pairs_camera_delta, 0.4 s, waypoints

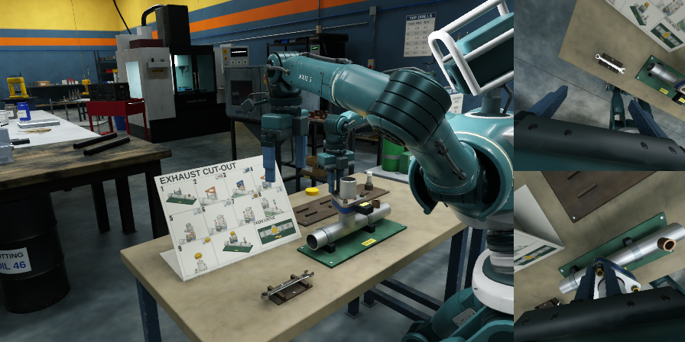R 254 58 1187, 5 96 29, 92 -15 35, 17. L 63 -5 782, 4 96 28, 60 -25 76, 110. Base. Camera 554, -4 -96 -28

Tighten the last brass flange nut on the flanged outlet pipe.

R: position x=-2 y=+1 z=-2 rotation rx=-2.3 ry=-46.8 rz=-13.9 | L: position x=+0 y=+1 z=+0 | base forward=+0 left=+0 turn_left=+0.0
